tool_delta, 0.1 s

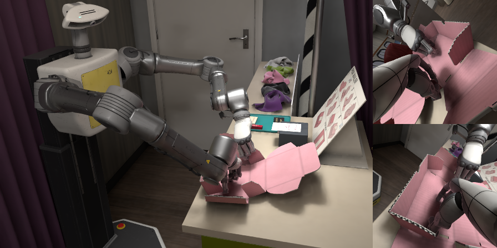R 98 724 1050, 0 100 1, 35 -1 94, 30, tips 15 19 122, 16 83 123, 7 47 80, -11 43 71. L 193 697 1187, 36 93 -11, 30 0 95, 0, tips 18 -41 123, 22 -55 122, 7 -49 66, -11 -46 60. Base. Camera 1581, -3 41 91, 100 7 0

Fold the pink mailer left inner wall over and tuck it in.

R498499510499500500507t499495503i499503501m500500501r499500500 L494500504500518499500t502484492i500510494m500501502r500501500 B500500500
